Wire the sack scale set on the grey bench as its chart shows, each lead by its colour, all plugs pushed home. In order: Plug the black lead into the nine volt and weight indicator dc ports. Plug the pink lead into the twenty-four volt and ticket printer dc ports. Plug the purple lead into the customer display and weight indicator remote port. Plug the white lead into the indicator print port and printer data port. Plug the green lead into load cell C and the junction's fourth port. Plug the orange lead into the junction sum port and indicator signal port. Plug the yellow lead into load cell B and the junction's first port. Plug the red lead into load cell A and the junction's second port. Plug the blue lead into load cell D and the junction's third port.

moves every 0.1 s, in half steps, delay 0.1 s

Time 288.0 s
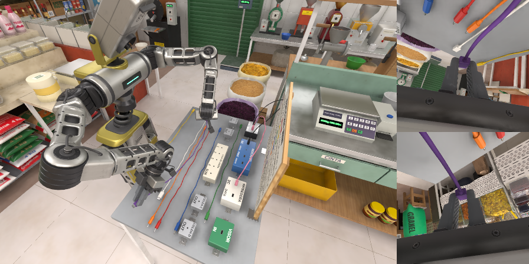C543 R447658329454576454562490422015e421583316 L515658451502576565401510491015e514584480

R558438484499548476500 L524440444484452481500e493464489
R558440484499548473500 L525440445483454480500e490450481
R561444484500542469500 L527444444477458478500e489450488
R565448482500536463500 L529448441472464474500
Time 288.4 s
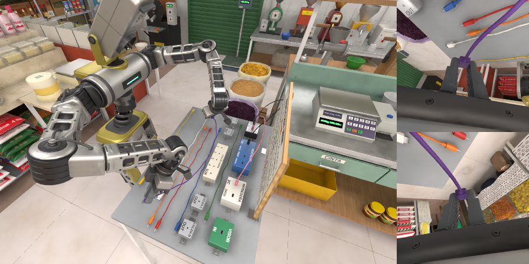C543 R460645326456584470527481406015e420578316 L520645439491584553413520455015e512574477

R569452480499528457500 L533454439468472470500
R573456478499522452500e477482496 L536458439466478466500
R575458477499520449500e477484496 L536458439466480463500
R575458477498520446500e475490495 L536458439464480462500
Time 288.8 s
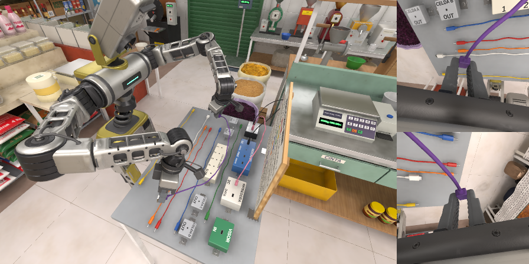C543 R475634321480595477500476403015e416575315 L527635426503595531430524433015e510568478

R575458477498518446500 L539456439464482462500
R575458477498518446500 L539458439464482462500
R576464478500518448500 L539466436463482463500
R576480478499516449500 L541480433463484463500
